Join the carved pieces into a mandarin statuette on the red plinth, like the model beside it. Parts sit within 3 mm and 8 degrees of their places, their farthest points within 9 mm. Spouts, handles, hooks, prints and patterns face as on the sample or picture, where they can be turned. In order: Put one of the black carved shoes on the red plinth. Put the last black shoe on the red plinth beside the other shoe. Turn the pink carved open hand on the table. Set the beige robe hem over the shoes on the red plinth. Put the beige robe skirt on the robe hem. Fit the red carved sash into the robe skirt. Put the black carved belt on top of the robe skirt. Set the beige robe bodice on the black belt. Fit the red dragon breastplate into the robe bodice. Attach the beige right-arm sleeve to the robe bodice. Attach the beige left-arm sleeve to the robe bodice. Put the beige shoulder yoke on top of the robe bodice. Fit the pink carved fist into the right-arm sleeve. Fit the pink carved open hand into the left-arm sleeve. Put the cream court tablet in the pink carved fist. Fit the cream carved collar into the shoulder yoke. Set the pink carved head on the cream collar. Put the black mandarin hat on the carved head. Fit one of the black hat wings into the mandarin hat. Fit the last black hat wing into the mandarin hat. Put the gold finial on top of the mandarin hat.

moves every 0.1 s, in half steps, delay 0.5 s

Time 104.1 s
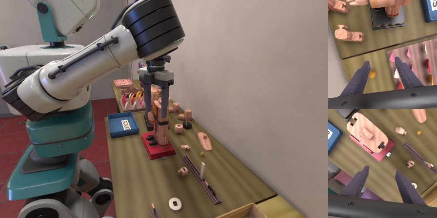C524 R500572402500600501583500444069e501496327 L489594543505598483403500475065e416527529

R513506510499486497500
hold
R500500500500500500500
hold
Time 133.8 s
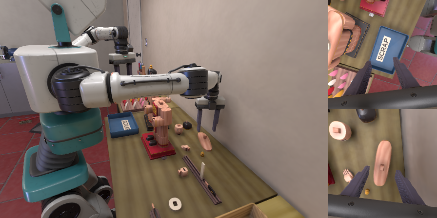C524 R560610435500600499600500505067e526529370 L453565472500600500433500426057e398502522

R497522501e497502501
R497534501503500499500
R499542502
R501548498
R500546500
R500536500
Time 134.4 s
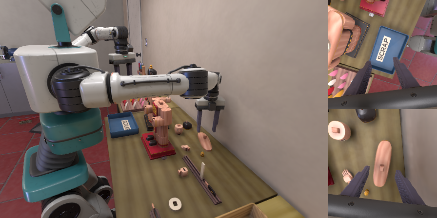C524 R560611435500600499600500505067e526530370 L453565472500600500433500426057e398502522

R500526500
R500514500
hold
hold
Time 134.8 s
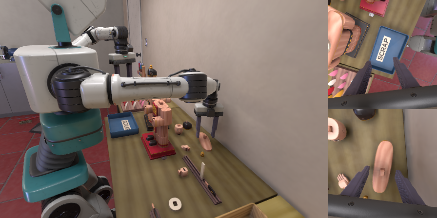C524 R560620435500600500600500505067e526533370 L453565472500600500433500426057e398502522

R500500500500500500460
R500500500500500500460
R500500500500500500460
hold
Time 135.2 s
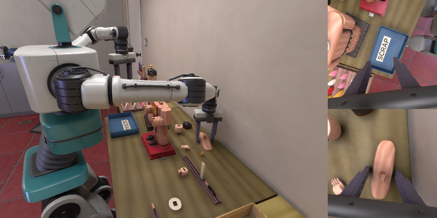C524 R560626435500600500600500505067e526537371 L453565472500600500433500426057e398502522

hold
R500500500500500500460
R500500500500500500490
R500500500500500500490
R500498500500500500490
R500484500
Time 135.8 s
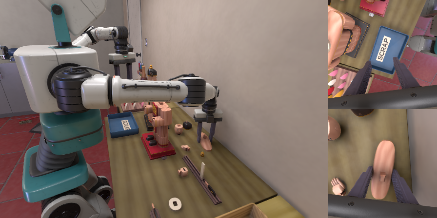C524 R560626435500600501600500505050e526537371 L453565472500600500433500426057e398502522

R496466500
R479440500500496500500
R462420499499492502500
R449410496499490502500
R446408494499488502500
R443408495499488502500
R442408497497488501500
